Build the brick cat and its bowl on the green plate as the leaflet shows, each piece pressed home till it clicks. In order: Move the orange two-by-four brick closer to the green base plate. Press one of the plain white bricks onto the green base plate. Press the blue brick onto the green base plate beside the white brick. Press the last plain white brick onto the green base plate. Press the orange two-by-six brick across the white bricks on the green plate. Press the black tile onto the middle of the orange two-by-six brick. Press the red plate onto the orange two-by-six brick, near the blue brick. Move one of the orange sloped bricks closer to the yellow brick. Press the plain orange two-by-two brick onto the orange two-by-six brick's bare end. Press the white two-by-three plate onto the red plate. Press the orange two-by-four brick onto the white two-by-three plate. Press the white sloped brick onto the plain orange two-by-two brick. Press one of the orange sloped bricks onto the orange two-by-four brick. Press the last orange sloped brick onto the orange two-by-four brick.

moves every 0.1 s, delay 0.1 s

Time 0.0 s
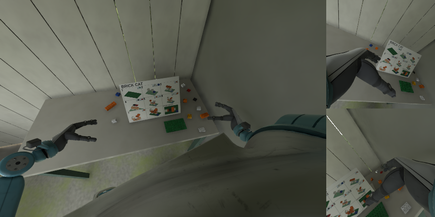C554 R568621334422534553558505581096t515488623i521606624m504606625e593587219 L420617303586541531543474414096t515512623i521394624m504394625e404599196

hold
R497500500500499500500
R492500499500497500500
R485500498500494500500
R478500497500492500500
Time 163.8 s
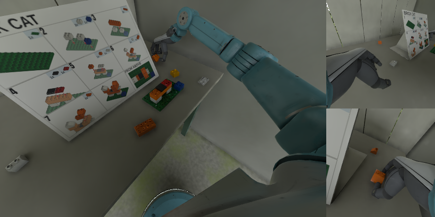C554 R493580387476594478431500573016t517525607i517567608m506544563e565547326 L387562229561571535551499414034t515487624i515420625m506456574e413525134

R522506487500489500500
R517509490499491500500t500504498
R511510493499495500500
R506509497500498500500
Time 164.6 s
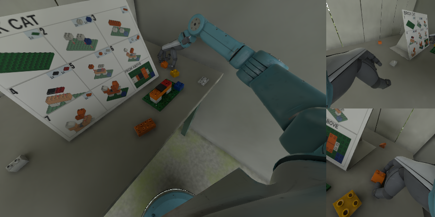C554 R503586381480594474421500561016t518525607i517567608m506545562e574552323 L387562229561571535551499414034t515487624i515420625m506456574e413525134

R500504500t500505498i501493497
Rt500506498i501492497
Rt500507497i502491496
Rt500508497i502490496
Rt500509496i502489495
Rt500510496i502488495
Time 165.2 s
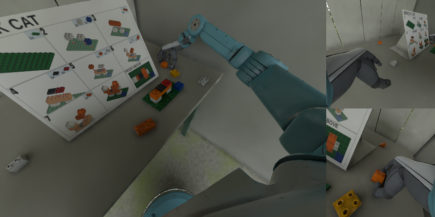C554 R503586382480594474421500561016t518525606i518567608m506545562e574552323 L387562229561571535551499414034t515487624i515420625m506456574e413525134

hold
Rt500505499i501494498 L500497501
Rt499500500i499500500 L499492503
R499503499t500499500i500501500 L498490511
Rt500498500i500502500 L495491522
Rt500497500i500502500 L492494533500501500500
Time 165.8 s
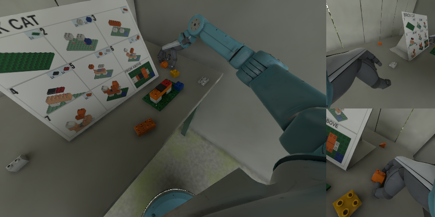C554 R503586381480594474421500561017t518525606i517568608m506545562e574552324 L387559231561571535551499414034t515487624i515420625m506456574e411524135

Rt500496500i500503500 L490498542
Rt497492501i498509500m500499504 L489501549501501499500
Rt497492501i498510500m500499506 L488504552501501499500
R501499500t496492501i498509500 L488506553501501500500
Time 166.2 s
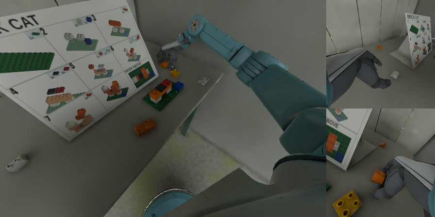C554 R503586381480594474421500561022t518521606i518571607m506545563e574552323 L383558248562571534549499413034t515487624i515420625m506456574e397524146

R501494499t498494500m500500506 L488507553501502500500
R503486494i500499500m500500506 L488507553501502500500
R505478487499501501500t500501499i500497500 L488508552501502500500
R509472479499502502500t501504499m500500503 L488509552501502500500
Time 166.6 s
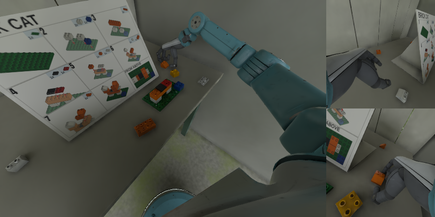C554 R503583380480594474421500561033t515514607i516579607m506544571e575551323 L378560271564570533546499411034t515487624i515420625m506456574e382531165

R513468471499503502500i500498500e533490491 L488510552500502500500
R515466466498503502500e536488488 L488510552500502500500
R516465462497503503500 L488510552501501500500
R517465461497504504500 L488511551501501500500e499514555
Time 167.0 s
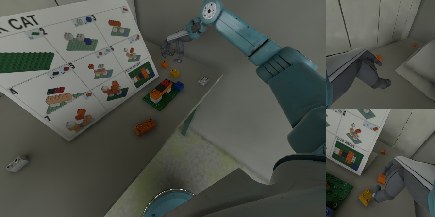C554 R508570369477594474423499564027t516517606i516576607m506544574e588547320 L373565293566569530543499409034t515487624i515420625m506456574e375542189

R518465460497506504500 L488512547501501500500e502507554
R518466459496506504500 L489511542501501501500e506505550
R518467459496506505500 L491510536500501501500
R518467459496506505500 L492510530500501500500
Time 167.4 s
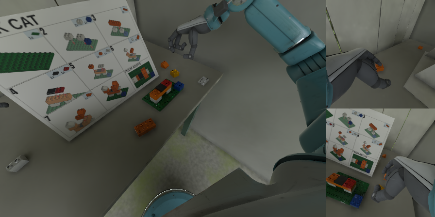C554 R515555352469591473429497570027t516518606i516576608m506544574e603542312 L368569313567568529540500409034t515487624i515420625m506456574e376546212

R518467458496506504500 L493509524
R517468459496505504500 L495509517
R516470461496504504500 L498509510
R515473465497504503500 L499507505
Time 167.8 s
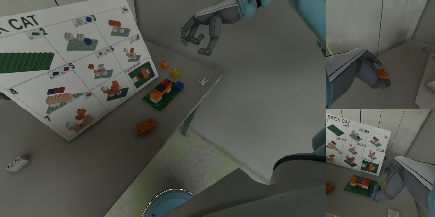C554 R522542334461588472436496577027t516518606i516576608m506544574e614536302 L366574324568568528539499408034t515487624i515420625m506456574e380547228

R513476470498503502500
R511480475498502502500
R509484480498502502500
R507488484
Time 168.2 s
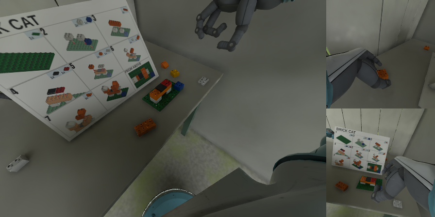C554 R528531321457585471440496580027t516518606i516576608m506544574e621532294 L365575325567568529540500408034t515487624i515420625m506456574e381548229

R505491489
R503495493
hold
hold
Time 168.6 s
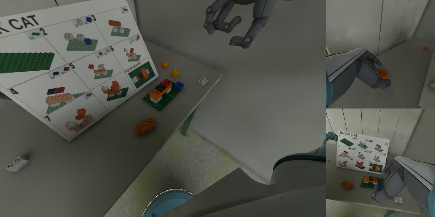C554 R530527315455585471441497581027t516518606i516576608m506544574e622531291 L365575325567568529540500408034t515487624i515420625m506456574e381548229

hold
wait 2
L501501502500501500500
L502503504
L503506506500501500500
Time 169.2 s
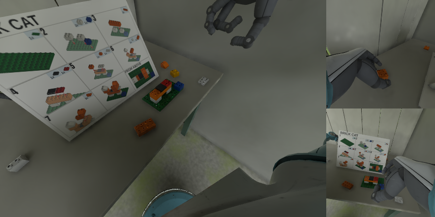C554 R530527315455585471441497580027t516518606i516576608m506544574e622531291 L365576325567568529539500408034t515487624i515420625m506456574e381548230

L504508506500501500500
L503510504
L502510503500501501500
L500508501
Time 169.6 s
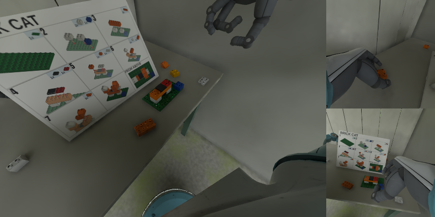C554 R530527315455585471441497580027t516518606i516576608m506544574e622531291 L367579328568568528538500407034t515487624i515420625m506456574e383549233

L500505500
L500503500
hold
hold
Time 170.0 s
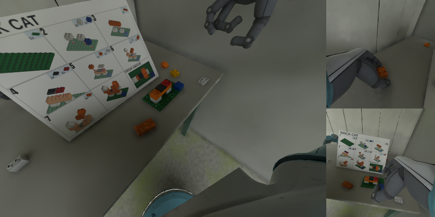C554 R530527315455585471441497580027t516518606i516576608m506544574e622531291 L367581328568569527537500407034t515487624i515420625m506456574e383550233

hold
Lt500495500i500505500
hold
Lt500495500i500505500
Lt500496500i500505500
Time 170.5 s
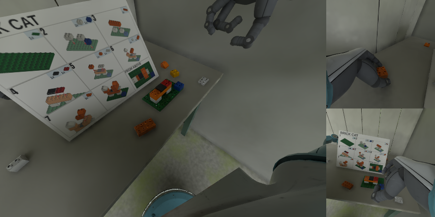C554 R530527315455585471441497580027t516518606i516576608m506544574e622531291 L367581328567569527537500407028t515483624i515424625m506456574e383550234

Lt500496500i500505500
Li500504500
Lt500496500i500504500
Lt500496500i500504500
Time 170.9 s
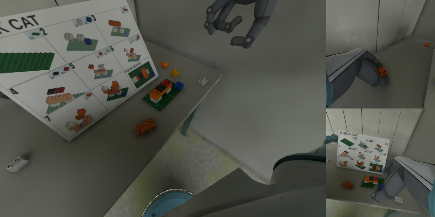C554 R530527315455585471441497580027t516518606i516576608m506544574e622531291 L367581328567569527537500407022t515479624i515429625m506456574e383550234

Lt500496500i500504500
Lt500496500i500504500
Lt500499500i500502500
Lt500493498i501508498m500500499
Lt501484496i502516495m500500497
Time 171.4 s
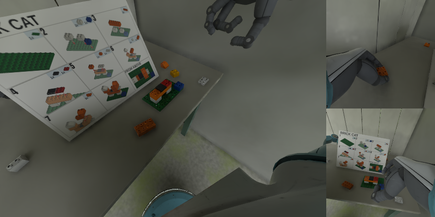C554 R530527315455585471441497580027t516518606i516576608m506544574e622531291 L367581328567569527537500407017t515476624i515432626m506456574e383550234

Lt502477493i503522492
Lm500500497
Lt502477493i503521493m500500497
Lm500500497
Lm500500497
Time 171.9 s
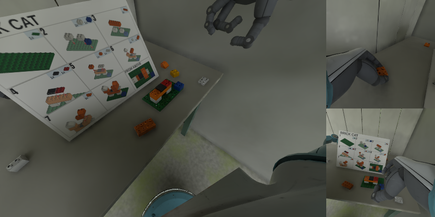C554 R530527315455585471441497580027t516518606i516576608m506544574e622531291 L367581328567569527537500407014t516474624i516434625m506456569e383550234

Lm500500497
R499498502 L500497500
R498496504 L500493500i503522493m500500497
R496492509 L501488496
R493487514 L504484490
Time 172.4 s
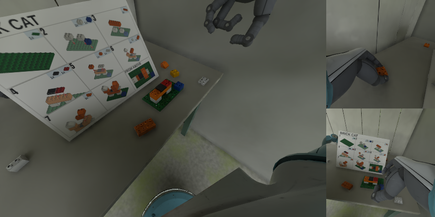C554 R530526316455585471441497580027t516518606i516576608m506544574e621531293 L367580328567569527537500407014t515474624i516434625m507456566e383549233

R491482518 L507483484m500499498
R490479521e475495528 L510486479
R490479522 L510490478
R490480520 L509494480e492497472
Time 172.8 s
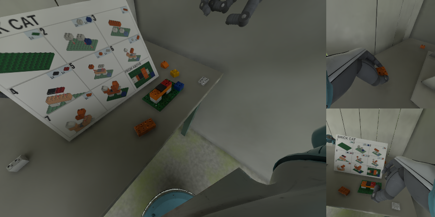C554 R527519323455584470441497580027t516518606i516576608m506544574e612531304 L370573322567569527537500407015t515474624i515434625m507455563e378548222

R491484518 L507496485e494496479
R493486514 L505497489
R495490511 L503499494
R497492508
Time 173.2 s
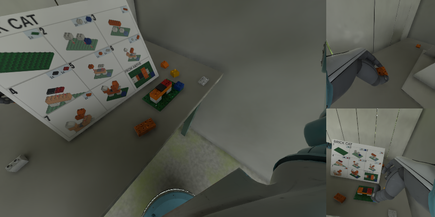C554 R523511331456585470441497580027t516518606i516576608m506544574e603528311 L373571315567569527537500407015t515474624i515434625m507455563e376547213

R498496505
L500500500
hold
hold
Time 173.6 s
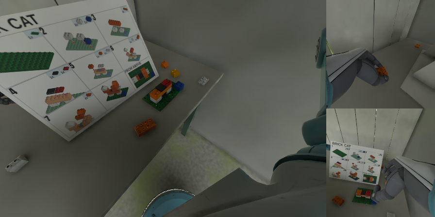C554 R522509333456585471441497580027t516518606i516576608m506544574e601527313 L373571314567569527537500407015t515474624i515434625m507455563e376547212

R500497499 L500497500
R501492499e497496500 L500491500501500500500e504501502
R501485498e495491500 L500484499e507499503
R501478497501500501500e494485499 L500478498e509493504
R501474498e491482500 L501474499e509489506
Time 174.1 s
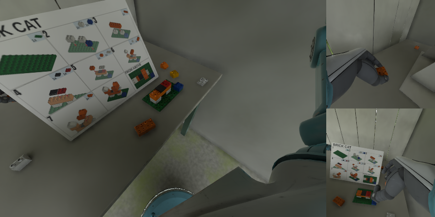C554 R522509334455584471441497580027t516518606i516576608m506544574e599528315 L373570316567568528537501407015t515474624i515434625m507455563e376550214

R501475500e492480499 L500475500e509486507
R500478500e494481497 L500478500e509485506
R499480500e496481496 L500480500e509484505
R500482500e497482496 L500482500e509483505
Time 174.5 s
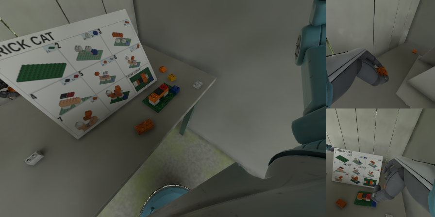C554 R520507338455584471441496580027t516518606i516576608m506544574e593529319 L370568320568568528537501407015t515474624i515434625m507455563e378553221

R500482500e497482496 L500482500e509482505
R500481501e496481496 L500480501e509481506
R500482500e497482496 L500482501e509482505
R500483500e497483496 L500483500e509482505
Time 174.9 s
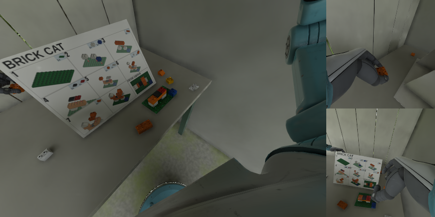C554 R517508343455584471441496580027t516518606i516576608m506544574e590530322 L368568324568568528537501407015t515474624i515434625m507455563e380554228

R499482501e496482496 L500483500e510481506
R499481501e495481496 L500482501e511479507
R499482501e495482496 L500483501e511478508
R500485502e496484496 L500486501e512478508
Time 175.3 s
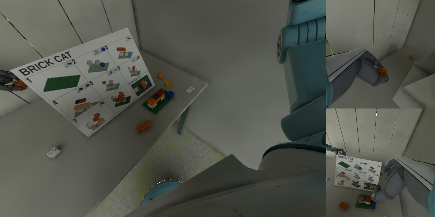C554 R515509347455584471441496580027t516518606i516576608m506544574e586531324 L366570329568568528537501407015t515474624i515434625m507455563e382555235

R499490502499500499500e497488496 L500491501e511481508
R499497502e497495499 L500498501499500500500e508491507
R499501502e499501500
Re498503501
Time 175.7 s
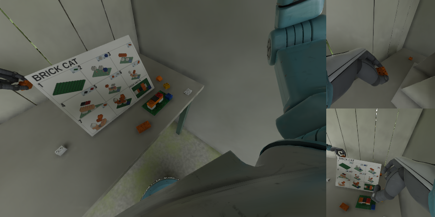C554 R513512351455584470440497580027t516518606i516576608m506544574e583533326 L365573332568568527537501407015t515474624i515434625m507455563e384555242

hold
hold
B499499501
B494493509
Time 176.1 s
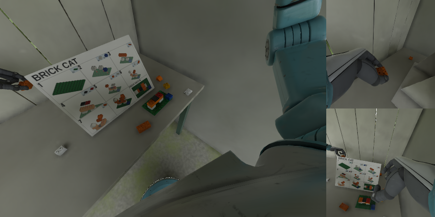C554 R513512351456585470441497580027t516518606i516576608m506544574e582534326 L365573332568568527537500407015t515474624i515434625m507455563e385555242

B484483522
Lt501478493 B474472535
B467465544
B464462548
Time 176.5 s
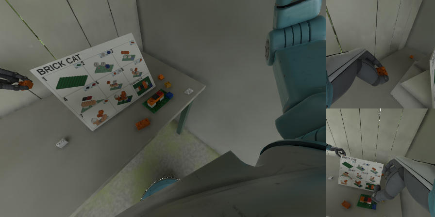C554 R513512351456585470441497580027t516518606i516576608m506544574e583533326 L365573332568568527537500407015t515474624i515434625m507455563e385555242

B467465545
R500500500 B473472537
L499501501 B483482524
hold
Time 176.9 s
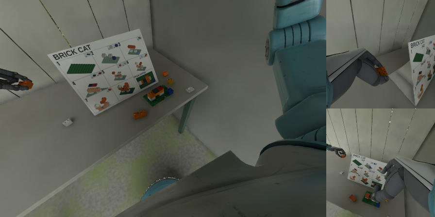C554 R513512351455585470441497580027t516518606i516576608m506544574e582533327 L365573332568568527537500407015t515474624i515434625m507455563e384555242

hold
hold
hold
hold
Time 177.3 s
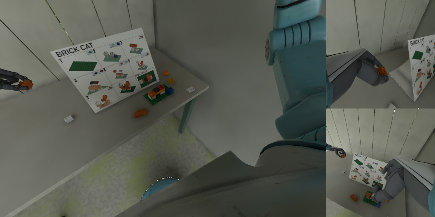C554 R513512351456585470441497580027t516518606i516576608m506544574e583533326 L365573332568568527537500407015t515474624i515434625m507455563e385555242

hold
L500500500
L504497500
L510495499500499500500
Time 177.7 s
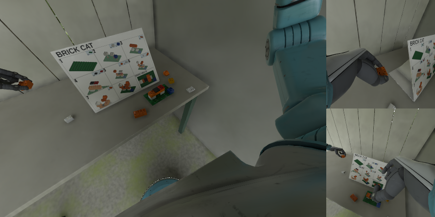C554 R513512351456585470441497580027t516518606i516576608m506544574e582533326 L365573332568568527537500407015t515474624i515434625m507455563e385555242

L520496499
L529500499500498500500
L540504500500498500500
L548507499500498499500
